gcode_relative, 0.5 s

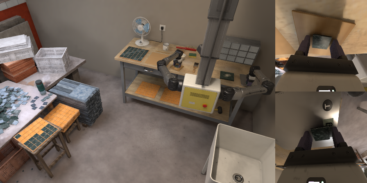R 538 -518 913, 0 0 -100, -100 -3 0, 61. L 662 274 904, 0 0 -100, -38 -93 0, 61. Base. Camera -1394 125 2222, 72 23 -65, 30 -95 -1

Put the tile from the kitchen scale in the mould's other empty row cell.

T1 G91 G1 X0.0 Y0.0 Z0.0 A0.0 B0.0 C0.0 S42.0
T2 G91 G1 X0.0 Y0.0 Z0.0 A0.0 B0.0 C0.0 S42.0
